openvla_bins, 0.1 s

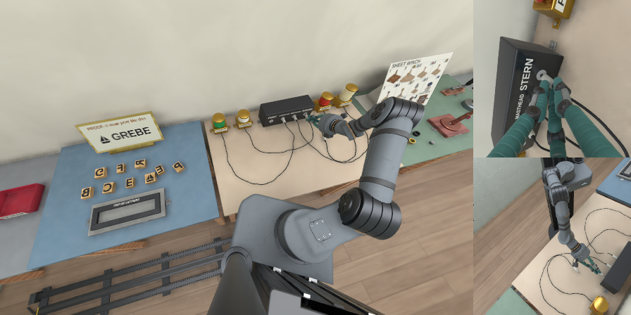R 440 -234 950, -21 -39 90, 91 25 32, 10. Base. Camera 795, 0 -46 -89

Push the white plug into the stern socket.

128 125 129 128 128 128 0 128 128 128
